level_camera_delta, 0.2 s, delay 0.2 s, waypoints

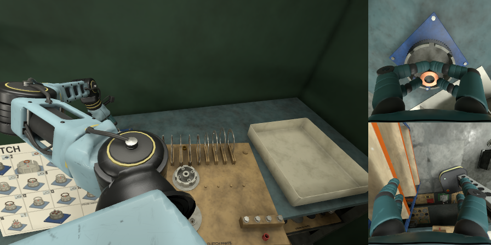R 397 379 -460, 0 100 0, -100 0 -7, 112, tips 19 -66 131, 19 66 131, -19 66 131, -19 -66 131. L -350 543 572, 5 100 8, 85 0 -52, 0, tips 18 7 108, 19 -7 108, -19 -21 109, -19 21 109. Base. Head 67 42. Camera 651, 0 66 75, 100 0 0

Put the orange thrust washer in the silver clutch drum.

R501500500500500500500t500500500i500500500m500500500r500500500 L500504500501502501500t500499499i500502499m500503499r500497499 B500500499
